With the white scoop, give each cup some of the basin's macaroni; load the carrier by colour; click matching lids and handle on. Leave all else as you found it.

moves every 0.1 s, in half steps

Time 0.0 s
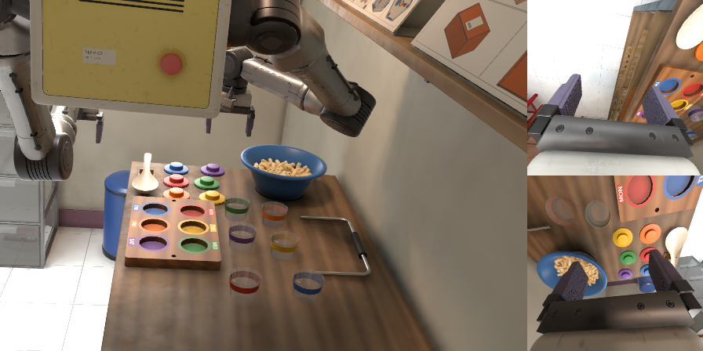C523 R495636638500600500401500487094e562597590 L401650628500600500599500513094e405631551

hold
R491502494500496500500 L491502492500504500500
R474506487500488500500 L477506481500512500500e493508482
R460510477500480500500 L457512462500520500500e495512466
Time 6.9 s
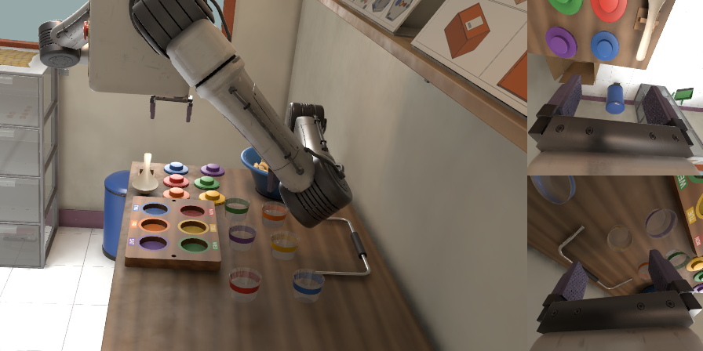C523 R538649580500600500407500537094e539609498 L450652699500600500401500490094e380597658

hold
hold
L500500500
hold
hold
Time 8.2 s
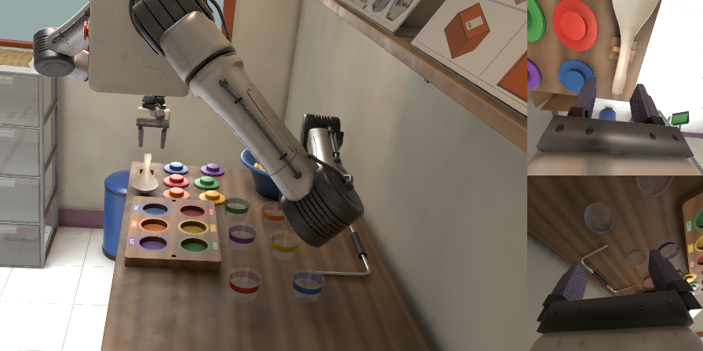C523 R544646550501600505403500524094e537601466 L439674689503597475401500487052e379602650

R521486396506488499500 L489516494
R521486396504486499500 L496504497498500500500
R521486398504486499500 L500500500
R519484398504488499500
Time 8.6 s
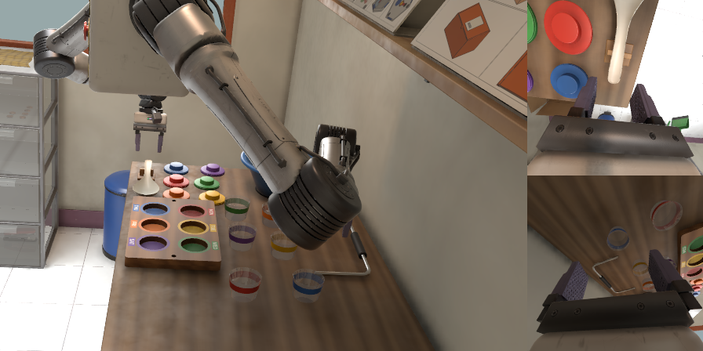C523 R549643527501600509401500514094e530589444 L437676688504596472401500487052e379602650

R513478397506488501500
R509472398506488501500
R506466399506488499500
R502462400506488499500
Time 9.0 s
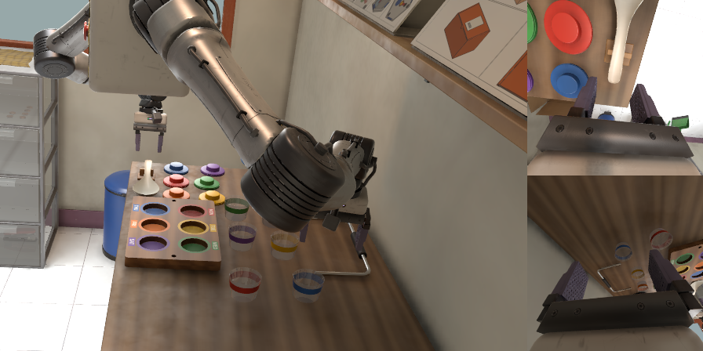C523 R551637505500599514400500505094e519573426 L437676688504596472401500487052e379602650

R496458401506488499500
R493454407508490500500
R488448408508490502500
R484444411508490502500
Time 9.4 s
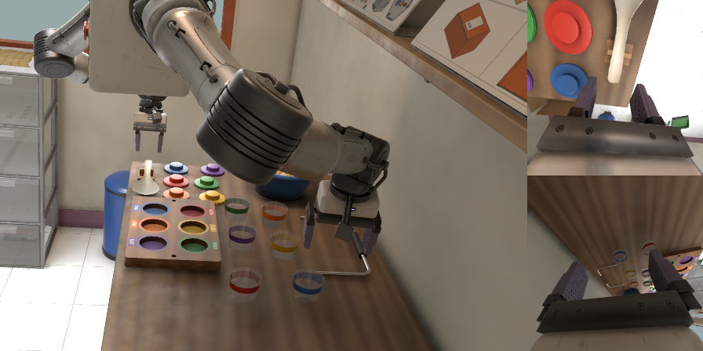C523 R549626484499598520400499497094e504553414 L437676688504596473401500487052e379602650

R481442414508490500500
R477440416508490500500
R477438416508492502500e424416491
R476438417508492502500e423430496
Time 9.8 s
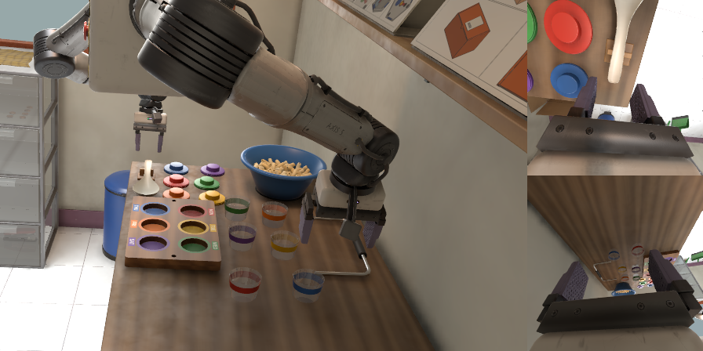C523 R545613466497597525401500490094e488532409 L437676688504596473401500487052e379602650

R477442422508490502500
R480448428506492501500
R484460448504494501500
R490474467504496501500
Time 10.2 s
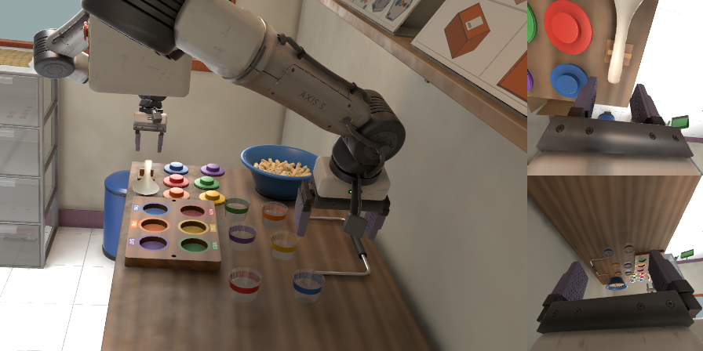C523 R540602451495595530401500485094e475521410 L437676688504596473401500487052e379602650

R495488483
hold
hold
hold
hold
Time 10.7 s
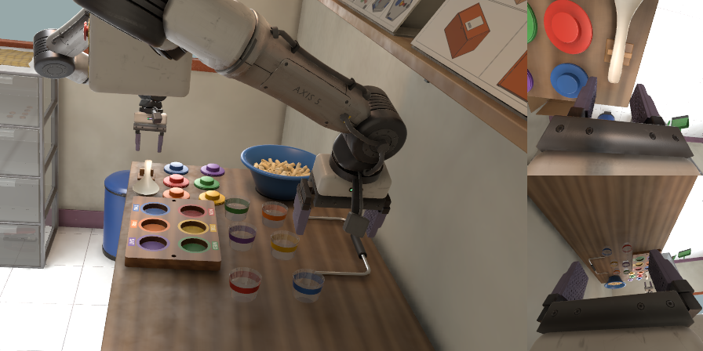C523 R540600449495595531401500484094e473520410 L437676688504596473401500487052e379602650

L512500490500508500500
L525500479500518500500
L537500467500528500500
L545500462500532500500
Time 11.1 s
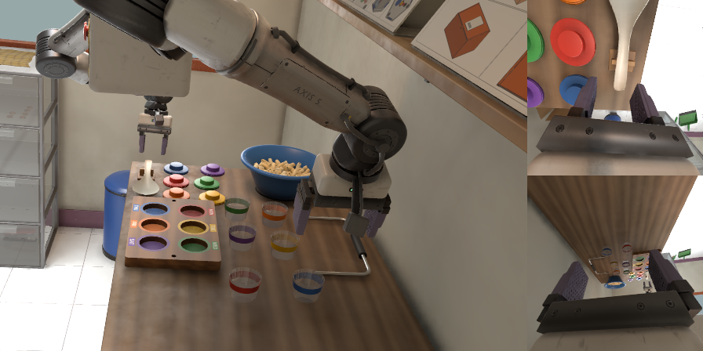C523 R540600449495595531401500484094e473520410 L442676684500596472400500499052e380602652

L539500469500526500500
L527500479500518500500
L510498490500510500500
L503498496
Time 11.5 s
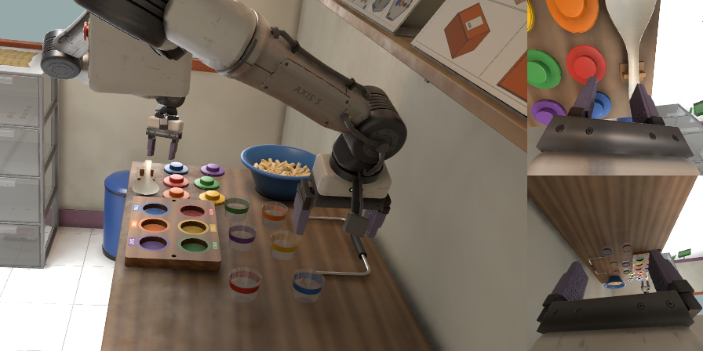C523 R540600449495595531401500484094e473520410 L448676679496596473401500514052e383603655

Le501504494
hold
hold
L494502507490494500500
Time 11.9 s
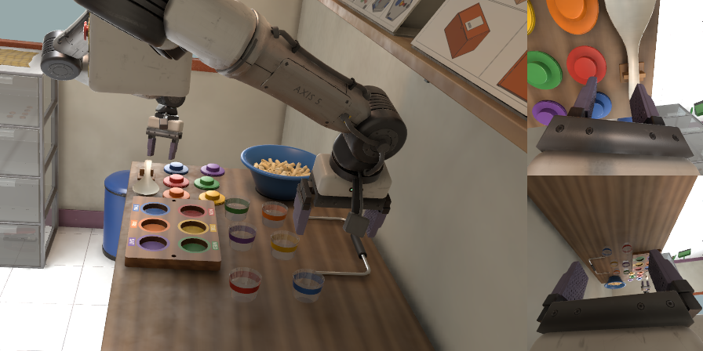C523 R540600449495595531401500484094e473520410 L448676679496596473401500514052e383603654

L487506512480488500500
L478508518471484500500
L473508521465482499500
L471508523461478500500
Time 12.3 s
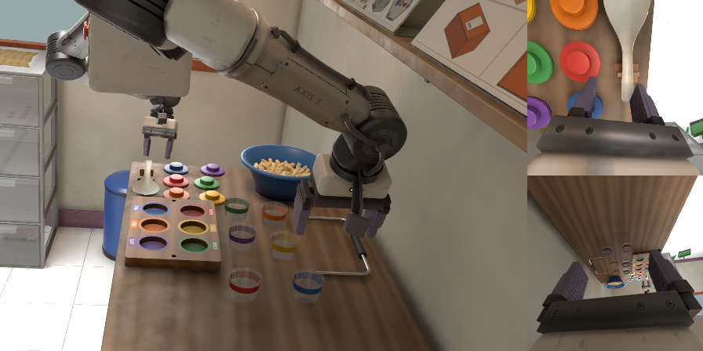C523 R540600449495595531401500484094e473520410 L444678682500589454400502503052e385604657

L473508523461478500500
L477514514465480499500
L484522501473484501500
L493530484484492501500
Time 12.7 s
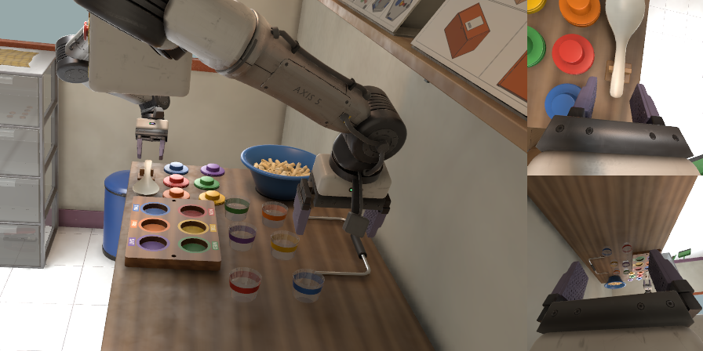C523 R540600449495595531401500484094e473520410 L439680686508575435401501488052e391607660

L499532473
L504528472
L502522480502500500460
L502512490502500500460
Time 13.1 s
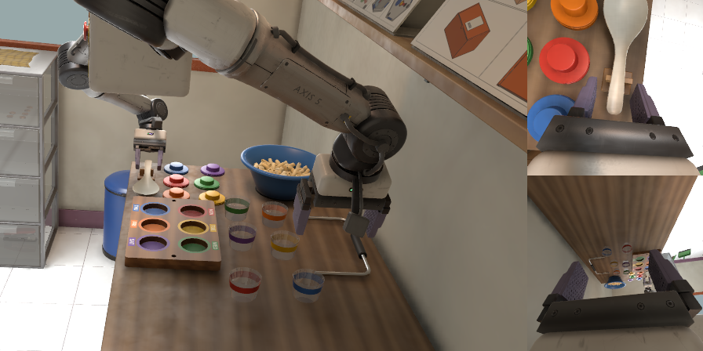C523 R540600449495595531401500484094e473520410 L439686681510572431401500486052e392610657

L500504498500500500460
L500500500
hold
L500500500500500500460
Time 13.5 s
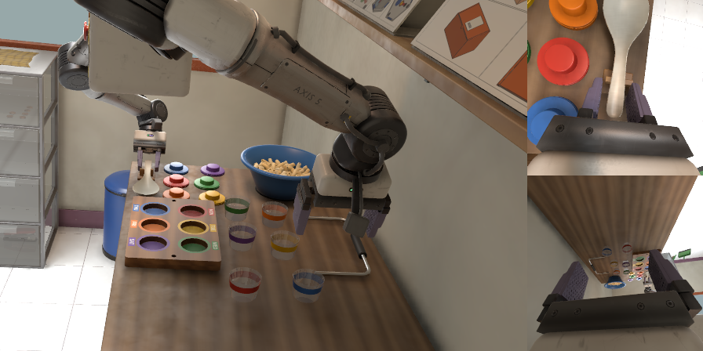C523 R540600449495595531401500484094e473520410 L439687680510572432401500486034e392610657

L500500500500500500466
hold
hold
hold
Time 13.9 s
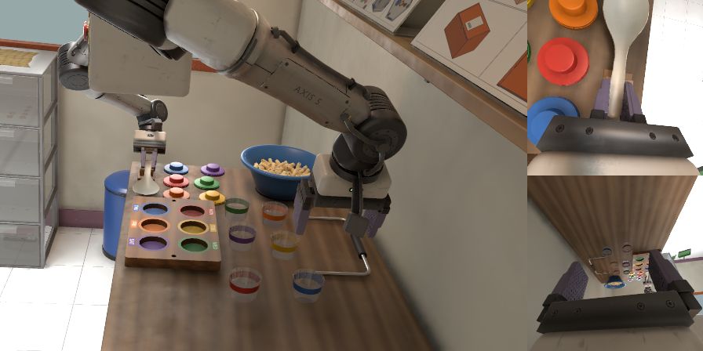C523 R540600449495595531401500484094e473520410 L439687680510572432401500486018e392610657

hold
hold
R500496500 L500496500
R500484500e498486500 L500484500e501488496
R500468500e498468500 L500468500e503472496
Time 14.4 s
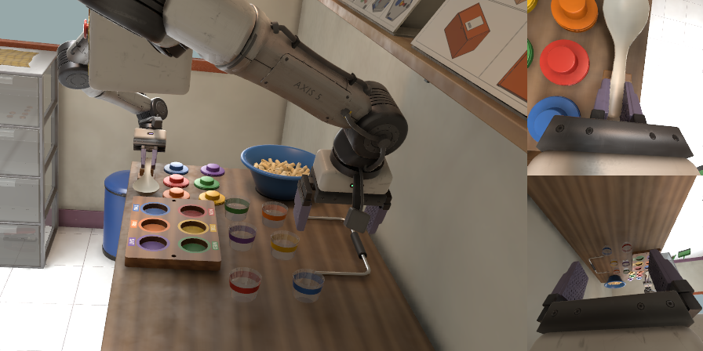C523 R540598449495595531401500484094e473519410 L439685680510572432401500486018e392609657

R500456500e498456500 L500456500e500458498
R500448500e496454501 L500448500e496454501
R500452500e496458501 L500452500e496456501
R500460500e498462500 L500460500e500460500
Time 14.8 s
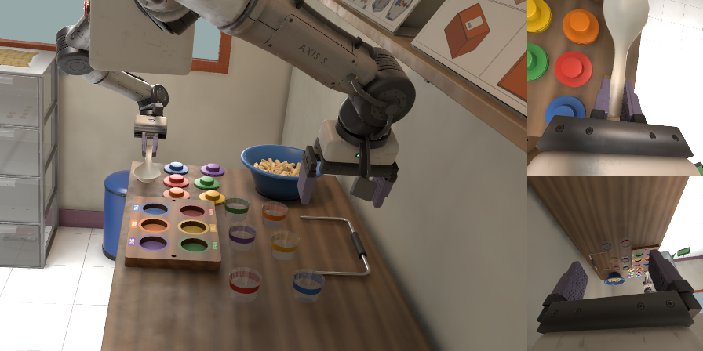C523 R540588449495595531401500484094e472510410 L439676680510572432401500486018e392600656

R500462500e500460500 L500460500e502460500
R500460500e500458500 L500460500e502458500
R500462500e500458500 L500462500e502460500
R500470500e504462499 L500470500e506464499
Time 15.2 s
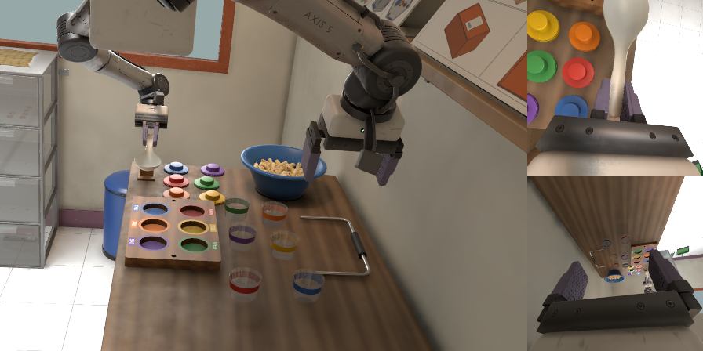C523 R540579449495595531401500484094e472501410 L439666680510572432401500486018e392591656

R500484500e504476499 L500484500e506478499
L500496500
hold
hold
